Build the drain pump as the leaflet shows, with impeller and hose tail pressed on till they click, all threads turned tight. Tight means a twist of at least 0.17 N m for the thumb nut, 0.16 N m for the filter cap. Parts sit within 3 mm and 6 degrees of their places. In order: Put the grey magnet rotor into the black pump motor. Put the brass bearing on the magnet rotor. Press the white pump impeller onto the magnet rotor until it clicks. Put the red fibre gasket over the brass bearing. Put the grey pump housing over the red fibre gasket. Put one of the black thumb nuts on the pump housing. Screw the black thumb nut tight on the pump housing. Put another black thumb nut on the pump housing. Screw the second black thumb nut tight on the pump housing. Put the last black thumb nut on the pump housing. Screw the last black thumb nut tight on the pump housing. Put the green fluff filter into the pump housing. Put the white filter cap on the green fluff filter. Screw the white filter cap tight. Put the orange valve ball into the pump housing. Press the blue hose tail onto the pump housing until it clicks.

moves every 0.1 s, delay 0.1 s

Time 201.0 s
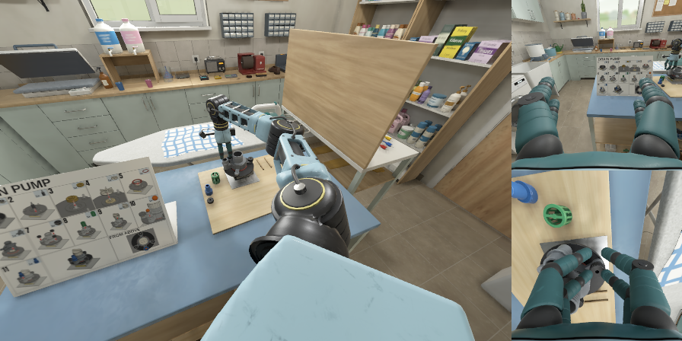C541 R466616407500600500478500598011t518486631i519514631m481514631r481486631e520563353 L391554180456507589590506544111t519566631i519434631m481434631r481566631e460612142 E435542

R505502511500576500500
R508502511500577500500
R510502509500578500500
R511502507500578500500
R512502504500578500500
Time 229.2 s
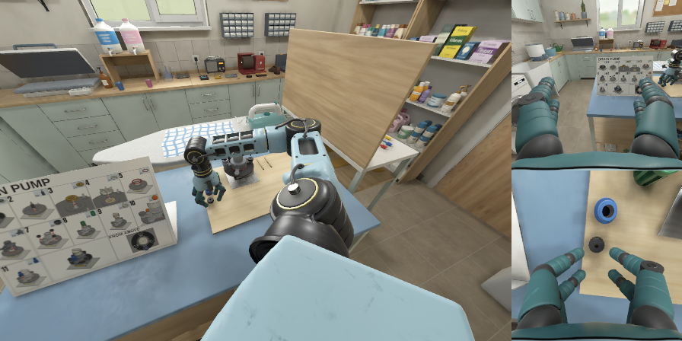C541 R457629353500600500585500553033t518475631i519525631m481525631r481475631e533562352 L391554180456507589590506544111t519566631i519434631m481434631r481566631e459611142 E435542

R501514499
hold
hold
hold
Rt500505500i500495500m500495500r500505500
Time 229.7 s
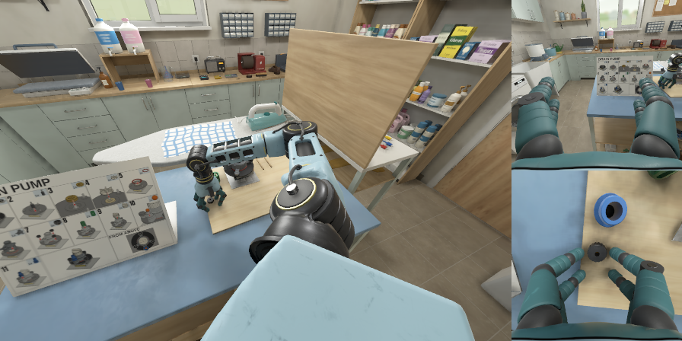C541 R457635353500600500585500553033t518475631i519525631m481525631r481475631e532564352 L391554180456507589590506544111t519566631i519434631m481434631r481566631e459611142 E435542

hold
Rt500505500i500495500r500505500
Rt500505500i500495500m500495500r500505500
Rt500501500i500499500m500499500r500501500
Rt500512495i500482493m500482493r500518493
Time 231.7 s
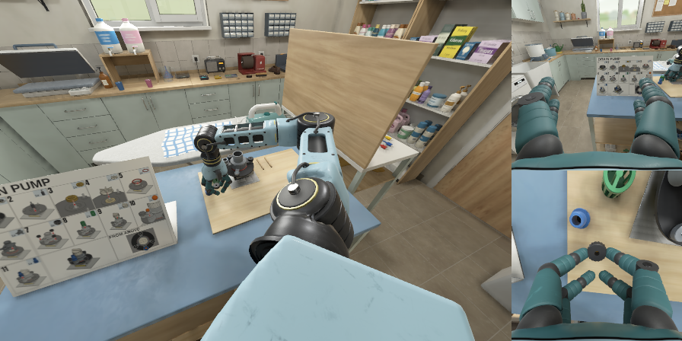C541 R466621362499600500585501553020t518482631i519518631m481511628r481490629e540557351 L391554180456507589590506544111t519566631i519434631m481434631r481566631e459611142 E435542

R540462540500501499500r500504498
R537464537t500510497i500486495r500503499
R531473530500501499500t500509497i500487496m500499500r500501500
R523488521t500508497i500488496m500500501
R514498512t500507498i500489497m500501501r500499501
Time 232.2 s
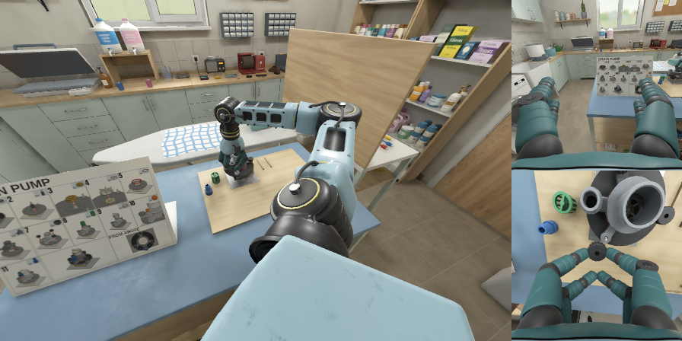C541 R481607377500600500586501552019t518483631i519519631m481507627r481493627e550549347 L391554180456507589590506544111t519566631i519434631m481434631r481566631e459611142 E435542

R507502506t500504499i500493498m500505502r500495502
Rt500503499m500505502r500495502
Ri500493498
hold
Rt500504499
hold
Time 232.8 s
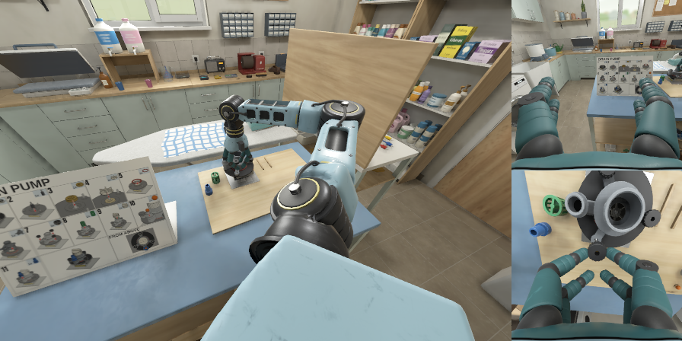C541 R483608380500600500586500552020t518483631i519519631m481513630r481488629e552548346 L391554180456507589590506544111t519566631i519434631m481434631r481566631e459611142 E435542

hold
R500509498
R500518498501501501500
R500525498
R500524498
R501520498
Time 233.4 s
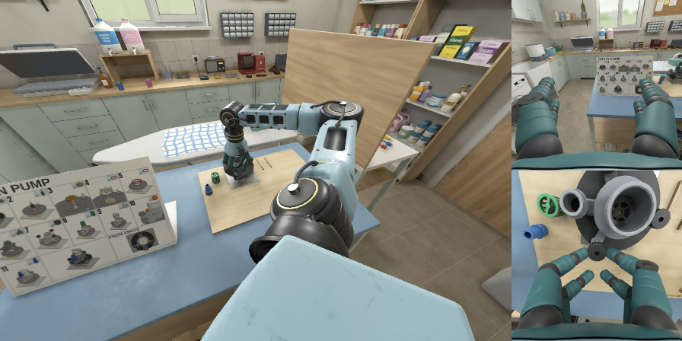C541 R483613380500600500586500551020t518482631i519519631m481513630r481488630e551548346 L391554180456507589590506544111t519566631i519434631m481434631r481566631e459611142 E435542

R501515498500500500500
hold
hold
hold
R500501500
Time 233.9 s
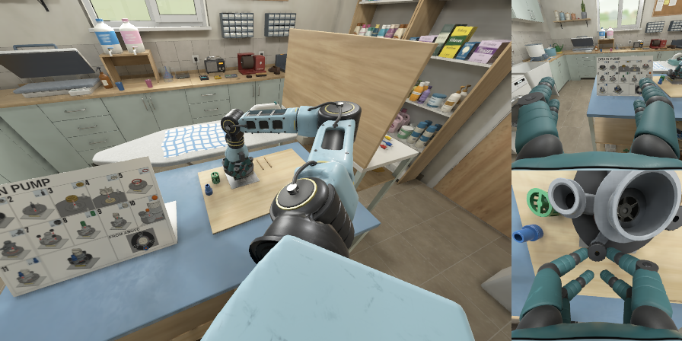C541 R483618379500600500586500551020t518483631i519519631m481513630r481488630e551549347 L391554180456507589590506544111t519566631i519434631m481434631r481566631e459611142 E435542

Ri500492498
Rt500505499i500491498m500499500r500501500
R499501499500508500500t500506498i500490497m500498499r500502499
R496501498500524500500m500497499
R494501497500538500500i500491497m500499499
R492501498500547500500t500505499r500499500
R492501499500550500500
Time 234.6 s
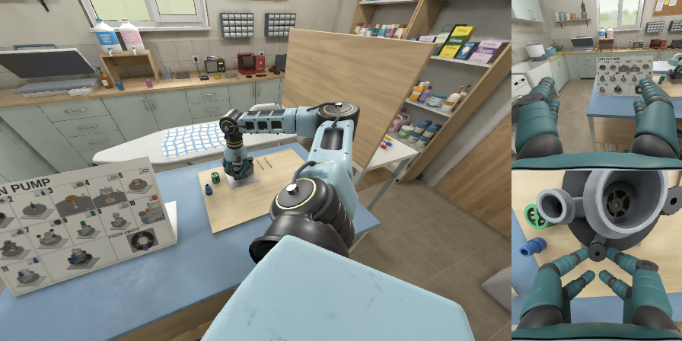C541 R481618379500600501597500526019t518483631i519519631m481511629r481490629e550549347 L391554180456507589590506544111t519566631i519434631m481434631r481566631e459611142 E435542

R491501500500551501500i500490497r500501500
R491501501500551501500m500499500
R492501502499551501500
R493501503499543500500i500491497m500500501r500499500
R496501502499527500500t501504499i499492498m500502501
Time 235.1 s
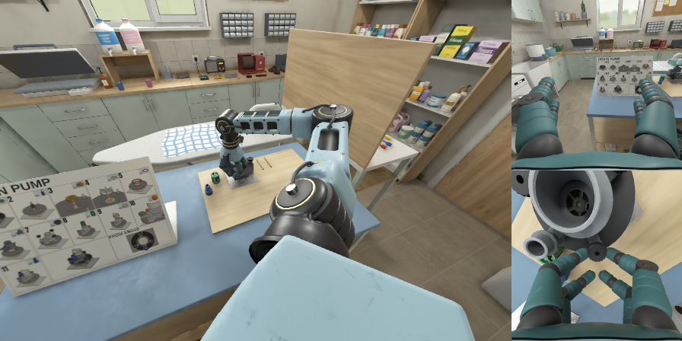C541 R478618379499600501590501457019t518483631i519519631m481510629r481490629e548551348 L391554180456507589590506544111t519566631i519434631m481434631r481566631e459611142 E435542

R498501501500513500500t501503499i499494498m500503501r500497501
Ri499495499m500504501r500497502
hold
Ri499493498m500501500r500499500
Ri500494498m500499499r500501499
Rt500501500i500498500m500499500
Rt500499500i500501500m500501500r500499500
Rt500496500i500503500m500504500r500496500
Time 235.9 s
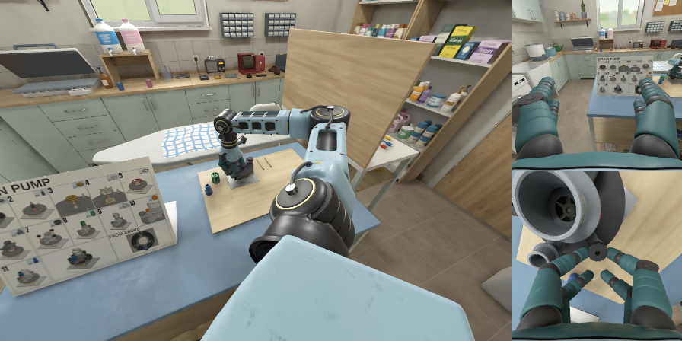C541 R477618380500600501582501442020t519483631i519520631m481513630r481488629e546552349 L391554180456507589590506544111t519566631i519434631m481434631r481566631e459611142 E435542

Rt500496500i500504500r500495501
hold
R501499499i500501500m500503501r500496501
Ri500499500m500504501r500496501
R502498499500497500500r500496501
R504495498500483500500m500503501
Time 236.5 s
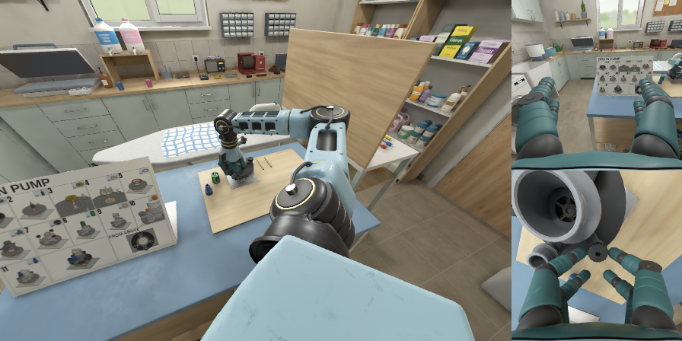C541 R477618380500600500582500442028t519479631i519523631m481518630r481482631e547552349 L391554180456507589590506544111t519566631i519434631m481434631r481566631e459611142 E435542

R507491498500465500500r500498500
R510488498500448500500
R511487498500441500500m500501500
R508490498500454500500
hold
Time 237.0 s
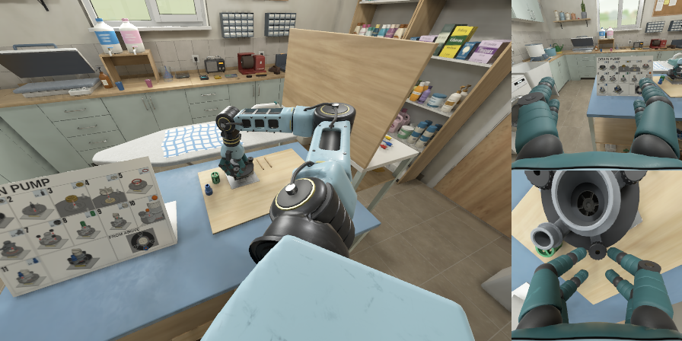C541 R480615379500600500599500487027t519479631i519522631m481521631r481479631e549550348 L391554180456507589590506544111t519566631i519434631m481434631r481566631e459611142 E435542

hold
hold
hold
hold
R504499500500483500500t500505500i500494500m500495500r500505500
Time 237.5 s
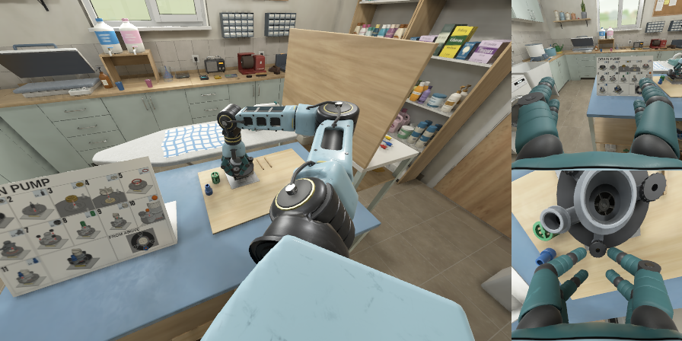C541 R481614379500600500600500510027t519479631i519522631m481521631r481479631e550549347 L391554180456507589590506544111t519566631i519434631m481434631r481566631e459611142 E435542

R507499500500465500500
R509499502500451500500t500505500i500494500
R509499503500446500500t500504500i500495500m500496500r500504500
R508500504500445500500t500508497i500488495m500489496r500511496e504502499
R507500505500448500500t500502500i500498500m500498500r500502500e503503499
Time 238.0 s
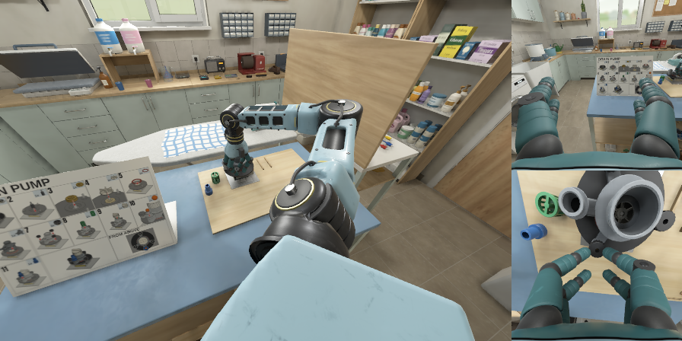C541 R483614380500600500581500559014t519485631i519515631m481516631r481484631e551548346 L391554180456507589590506544111t519566631i519434631m481434631r481566631e459611142 E435542

R505499504500463500500t500507497i500488495m500489496r500511496e502501499
R503500502500479500500t500497502i500504502m500503502r500497502
R501503500
R500505499501502500500
R498505496500524500500
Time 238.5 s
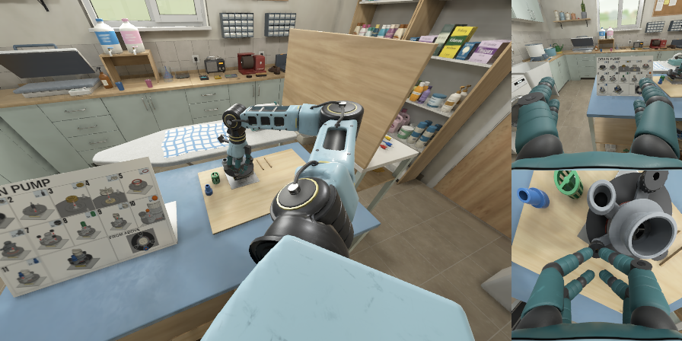C541 R484615381500600500551500586008t519487631i519511630m481512630r481488630e552548346 L391555180456507589590506544111t519566631i519434631m481434631r481566631e460611142 E435542

R495505494500547500500
R492504493499565500500i500504501
R490504493499573500500i500505502
R489504495499576500500
R489504497499577500500i500505503
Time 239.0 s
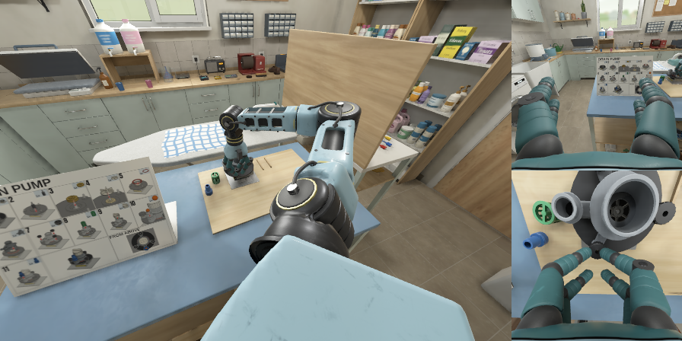C541 R481615380499600501595500532010t519486632i519512630m481514631r481486631e550549347 L391555180456507589590506544111t519566631i519434631m481434631r481566631e459612142 E435542

R489504500499578500500i500505503
R489504502499578501500i500506503
R490504505499577501500
R491503506499573501500i500507504
R494501505499553501500i500508504
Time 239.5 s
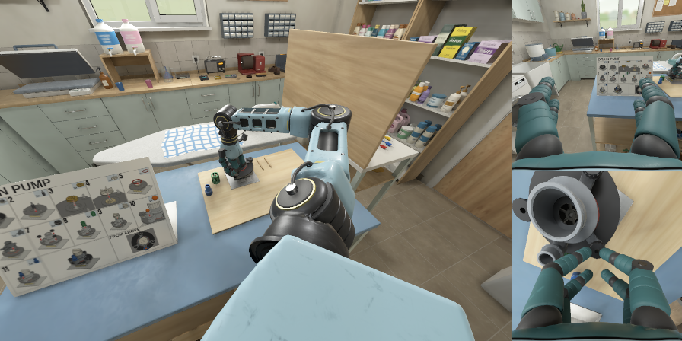C541 R477615381500600501573501431009t519486632i519511630m481514631r481486631e547551349 L391555180456507589590506544111t519566631i519434631m481434631r481566631e459612142 E435542

R497498502500526501500
R501498497500488500500i500509503
R505499493500457500500
R508498492500437500500i500501500
R511498492500428500500i500496498
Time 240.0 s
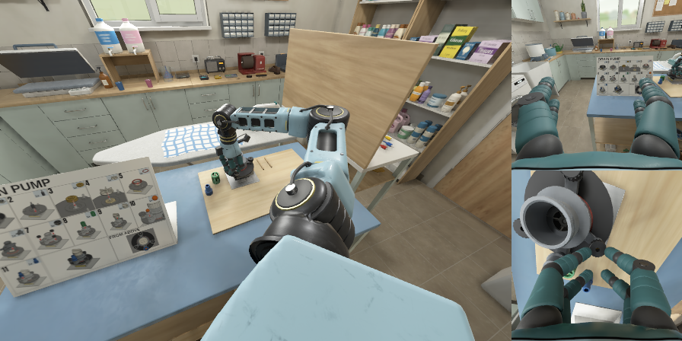C541 R477615380500600500569500428017t519486632i519519633m481514631r481486631e546552349 L391554180456507589590506544111t519566631i519434631m481434631r481566631e460611142 E435542

R512499494500425500500e510494496
R513500497500424500500e511495495
R513500500500424500500e509497496
R512499502500424500500
R511499505500423500500i500499500
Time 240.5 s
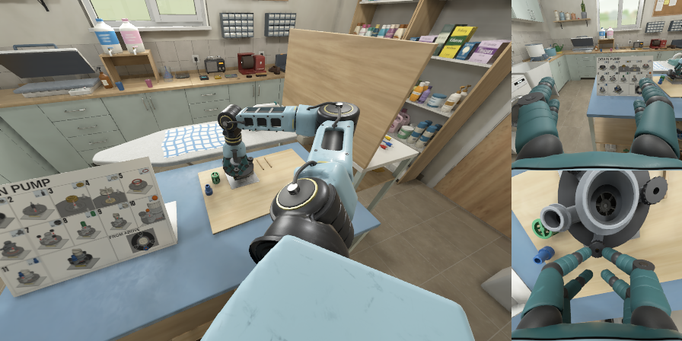C541 R481615379500600500597500525013t519486632i519515631m481514631r481486631e550549347 L391554180456507589590506544111t519566631i519434631m481434631r481566631e459611142 E435542

R510500506500427500500
R507503505500447500500
R504505502500475500500
R499505498500513500500
R496504494500544500500t500500499
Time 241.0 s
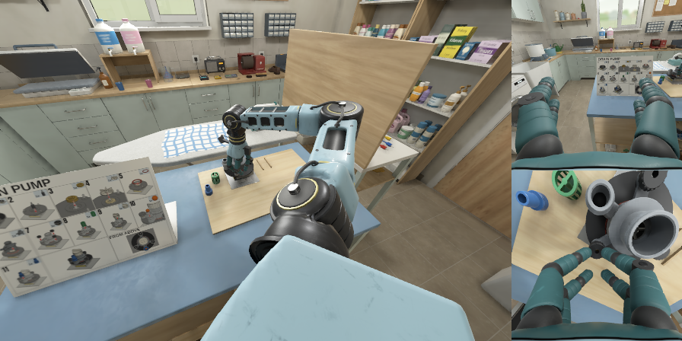C541 R484615381499600500554500584012t519486632i519514631m481514631r481486631e552549346 L391555180456507589590506544111t519566631i519434631m481434631r481566631e460612142 E435542

R492503493500565500500
R490503493499574500500
R489503495499577500500t499501500
R488503497499577500500
R488503500499577500500
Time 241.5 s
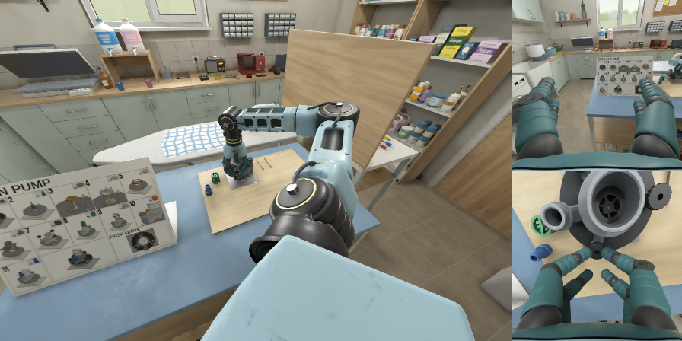C541 R481615380499600501599500511012t519486631i519514631m481514631r481486631e550549347 L391555180456507589590506544111t519566631i519434631m481434631r481566631e459612142 E435542

R488503502499577500500
R489503504499577501500
R491503506499574501500
R494503505500554501500
Rt501500500i500501501
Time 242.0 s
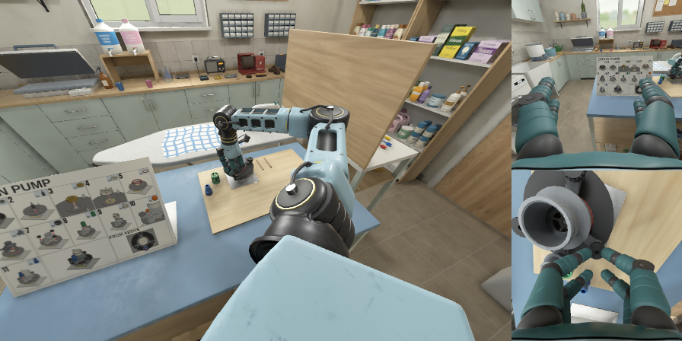C541 R477615381500600500558500419011t518486631i519514631m481514631r481486631e546552349 L390555180456507589590506544111t519566631i519434631m481434631r481566631e459612142 E435542

R498503500500512500500
hold
hold
hold
Ri500502502
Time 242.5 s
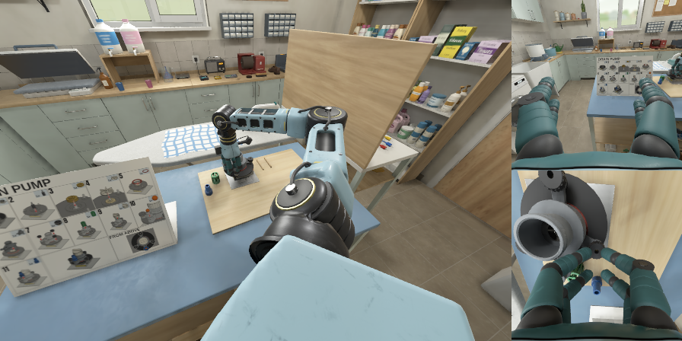C541 R476616382500600501544500410011t519486631i519513631m481514631r481486631e545553350 L390555180456507589590506544111t519566631i519434631m481434631r481566631e459612142 E435542

R499501499t499500500
R499498499
R500497497500488501500
R502497494500465501500
R506498492500443500500
R510498492500430500500i500501500
R512499493500426500500i500500499e510494496
